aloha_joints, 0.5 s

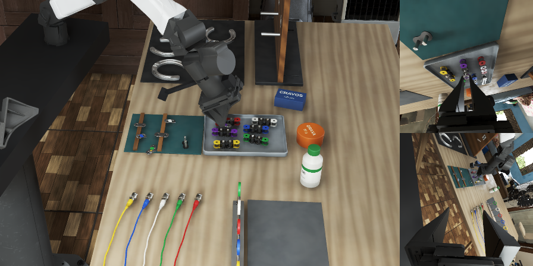R joints -17 -78 164 51 45 98, 218 -191 195, 67 53 -52, 72 -32 61, 75. L joints 28 58 54 42 111 25, 577 77 48, 53 13 -84, -7 99 11, 13. Camera 835 -1192 1004, -19 77 -61, 97 24 0
[0.486, 1.015, 0.948, 0.728, 1.940, 0.435, 0.17, -0.303, -1.363, 2.864, 0.892, 0.793, 1.703, 1.00]

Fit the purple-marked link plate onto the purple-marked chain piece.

[0.500, 0.956, 1.134, 0.535, 1.991, 0.419, 0.14, -0.303, -1.363, 2.864, 0.892, 0.793, 1.703, 1.00]
